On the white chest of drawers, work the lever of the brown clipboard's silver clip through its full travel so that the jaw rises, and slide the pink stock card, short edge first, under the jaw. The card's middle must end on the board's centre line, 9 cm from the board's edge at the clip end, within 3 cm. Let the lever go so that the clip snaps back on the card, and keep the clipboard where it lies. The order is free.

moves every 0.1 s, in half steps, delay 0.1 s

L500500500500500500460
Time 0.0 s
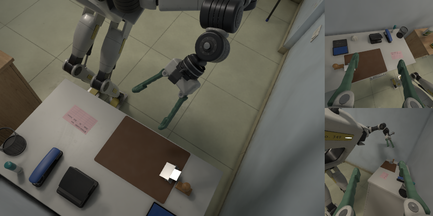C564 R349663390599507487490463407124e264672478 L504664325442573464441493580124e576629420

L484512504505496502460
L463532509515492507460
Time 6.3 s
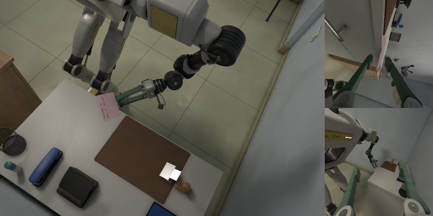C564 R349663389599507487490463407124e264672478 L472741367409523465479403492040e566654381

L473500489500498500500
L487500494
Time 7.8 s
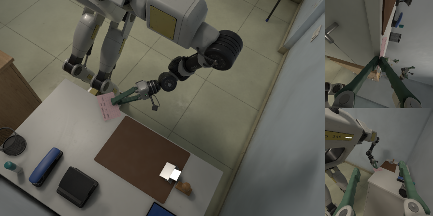C564 R349663389599507487490463407124e264672478 L468741366410523464479403491001e566653381

Re500500500 L504446494506492492500e530426559
L509434488507490491500e523410558
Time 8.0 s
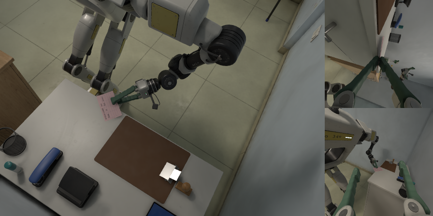C564 R349663389599507487490463407124e264672478 L468738366411525463477403490001e568650385

L524444466510488488500e517402560
L538458440514486485500e509406561
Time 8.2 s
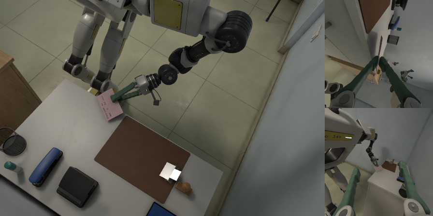C564 R349663390599507487490463407124e264672478 L470729364414531459473405485001e572635394

L547472424514484485500e504422554
L551480418513484483500e497442546
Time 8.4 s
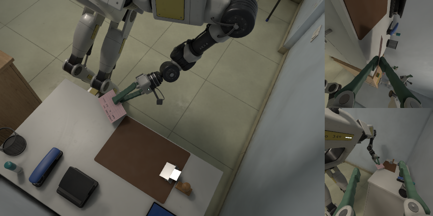C564 R349663389599507487490463407124e264672478 L474725356419538456468408478001e572626400

L554484415513482483500
L555488417513482483500
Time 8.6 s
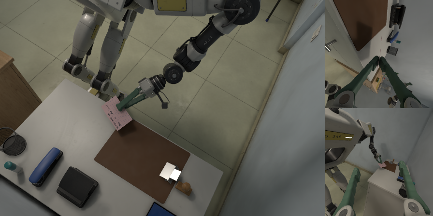C564 R349663390599507487490463407124e264672478 L480723347424545453464411472001e571620404

L555494417514480480500
L555498417516480479500
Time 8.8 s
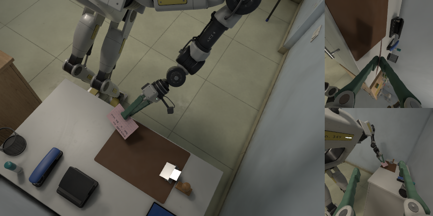C564 R349663390599507487490463407124e264672478 L486722338431553451460415465001e571616405

L555502417516478479500
L554504419516478479500e492492484
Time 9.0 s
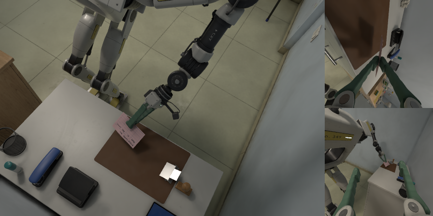C564 R349663390599507487490463407124e264672478 L492722328439561450457421456001e569614404

L553506422517478477500e494500477
L551506422517478477500
